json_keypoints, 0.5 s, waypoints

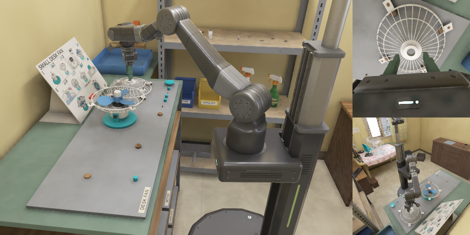R 567 -503 956, 0 0 -100, 27 -96 0, 57. Base. Camera 338 989 1578, -1 -86 -51, -100 0 1
{"arm": {"points": [567.0, -503.1, 1076.3, 556.2, -465.9, 956.4, 577.2, -539.6, 956.2]}, "base": [0.0, 0.0, 0.000]}

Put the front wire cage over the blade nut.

{"arm": {"points": [568.1, -502.4, 1047.4, 557.2, -465.4, 927.4, 578.7, -539.0, 927.3]}, "base": [0.1, 0.6, 0.000]}
